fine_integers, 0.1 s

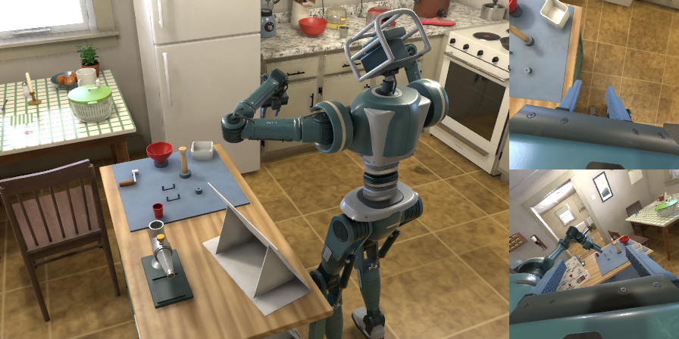R 387 -159 529, 23 97 -7, 93 -25 -28, 110. L 439 236 342, 42 -6 -90, -15 -99 0, 45. Base. Camera -1175 1105 1248, 75 -37 -54, -45 -90 0
38725,-15866,52850,-15371,-8863,-11397,11000,43852,23635,34168,30295,-2232,6821,4509,0,0,0

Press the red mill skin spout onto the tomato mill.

38588,-15899,52896,-15363,-8864,-11415,11000,43743,23611,34227,30299,-2233,6842,4509,4583,610,270
